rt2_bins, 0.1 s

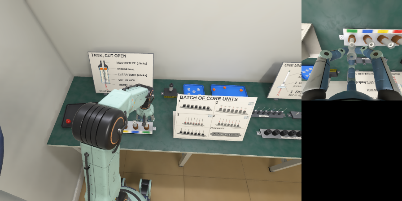R 391 -110 145, 0 0 -100, 50 87 0, 19, tips 0 -18 146, 15 9 146, -15 8 146. Base. Camera -31 -171 996, 54 4 -84, 4 -100 -2

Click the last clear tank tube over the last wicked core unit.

0 128 128 127 127 129 128 248 128 128 128 128 128 128 128 128 128 128 128 128
